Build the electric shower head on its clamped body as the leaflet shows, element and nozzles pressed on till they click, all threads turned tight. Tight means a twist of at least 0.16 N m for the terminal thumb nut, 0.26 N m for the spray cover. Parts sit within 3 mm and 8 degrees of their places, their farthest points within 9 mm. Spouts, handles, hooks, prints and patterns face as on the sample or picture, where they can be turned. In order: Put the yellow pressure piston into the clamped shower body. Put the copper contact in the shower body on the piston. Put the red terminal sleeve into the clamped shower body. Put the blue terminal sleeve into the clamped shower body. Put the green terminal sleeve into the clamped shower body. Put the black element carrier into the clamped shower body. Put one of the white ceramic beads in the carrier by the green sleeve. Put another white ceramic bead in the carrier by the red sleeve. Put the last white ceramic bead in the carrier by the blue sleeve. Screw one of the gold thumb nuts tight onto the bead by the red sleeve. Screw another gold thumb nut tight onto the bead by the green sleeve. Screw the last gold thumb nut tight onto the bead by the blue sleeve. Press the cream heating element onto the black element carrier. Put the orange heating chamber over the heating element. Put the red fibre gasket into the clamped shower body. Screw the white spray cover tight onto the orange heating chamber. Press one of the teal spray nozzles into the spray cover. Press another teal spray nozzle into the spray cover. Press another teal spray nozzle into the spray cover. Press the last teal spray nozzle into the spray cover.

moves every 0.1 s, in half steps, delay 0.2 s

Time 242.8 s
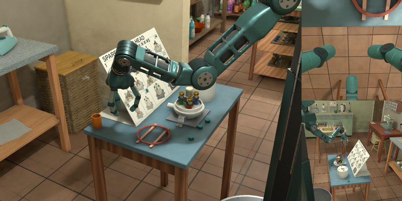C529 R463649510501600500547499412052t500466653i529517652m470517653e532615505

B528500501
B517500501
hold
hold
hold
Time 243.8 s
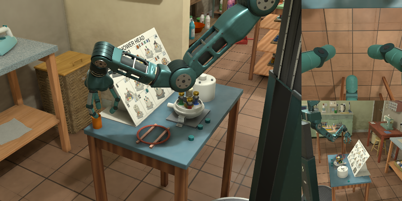C529 R451648508501600500547499412052t500466653i529517652m470517653e519615503

hold
R496504508500498500500
R490510519500494500500
R483520533501488502500
R476526546501484502500
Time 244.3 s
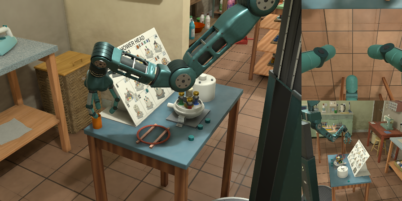C529 R450649509501600500549500413052t500466653i529517652m470517653e519615504

R472534560500480500500
R467538572498478501500
R464542578498474501500
R462544579500474500500
R469540578501484502500
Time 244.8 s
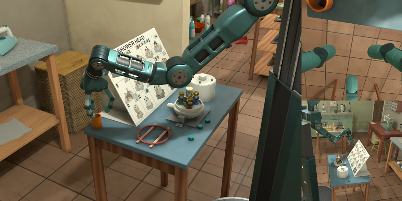C529 R442659526501600500565499424052t500466653i529517652m470517653e518614513

R481534576500496503500
R493528566500510503500
R503520553501518502500
R505518530501514502500
R502520512501508502500
